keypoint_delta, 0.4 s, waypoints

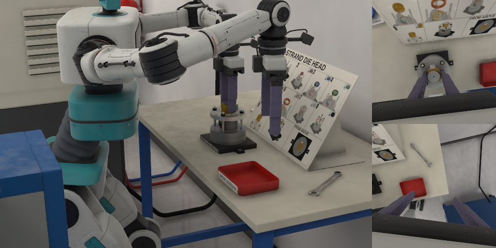R 196 482 1426, 0 100 0, 2 0 -100, 128. L 123 582 1860, 0 100 0, 37 0 -93, 43. Base. Camera 706, -1 32 95, 100 2 0

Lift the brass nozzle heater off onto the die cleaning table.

L500469500496499510503499492 B500500500
